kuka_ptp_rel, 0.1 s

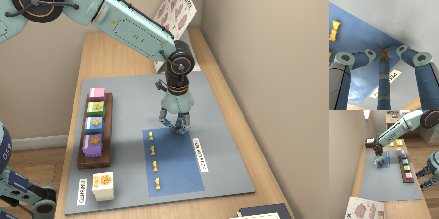R joints 5 49 71 0 52 -2, 613 -55 36, 2 -1 -100, 100 -5 2, 11, tips 0 -12 145, 12 7 145, -13 7 146. Torso joints 291. Base. Camera 443 -677 673, 15 74 -66, 98 -20 1

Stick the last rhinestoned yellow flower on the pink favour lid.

PTP_REL {A1 -1.35, A2 -3.45, A3 5.55, A4 -0.24, A5 -2.10, A6 1.76}
GRIP(0.0)
